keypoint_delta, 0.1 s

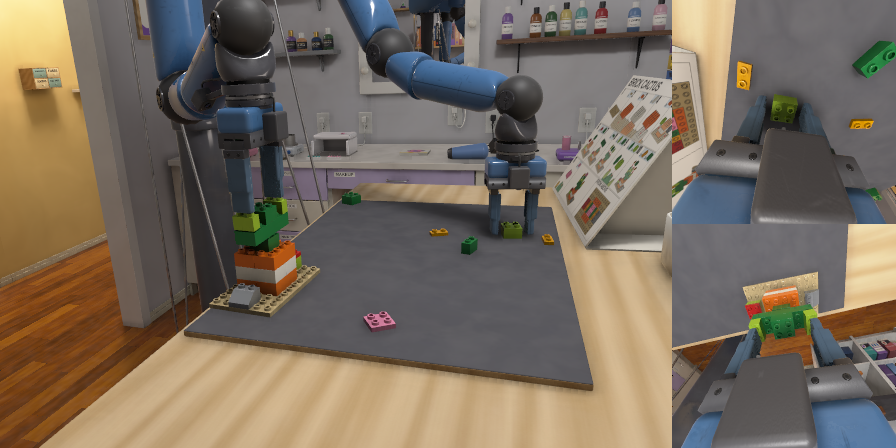R -115 170 702, 0 100 1, -38 1 -93, 72. L 301 293 891, 0 100 0, -99 0 12, 49. Base. Camera 321, -1 29 96, 100 5 0

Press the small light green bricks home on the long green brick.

R501504501500500499500500499 L500500500 B500500500
